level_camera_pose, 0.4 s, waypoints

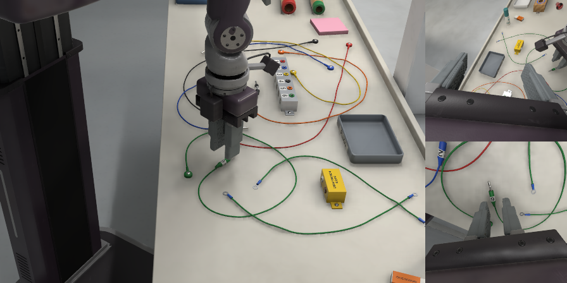R 39 616 806, 2 100 0, 71 -1 -70, 24. L 147 391 989, 53 50 -69, -84 43 -33, 94. Camera 1524, 2 60 80, 100 -3 0
R510654451502600500571499430024 L537598497553550431416543467094

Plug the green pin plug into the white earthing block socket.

R508662451502600500571499430024
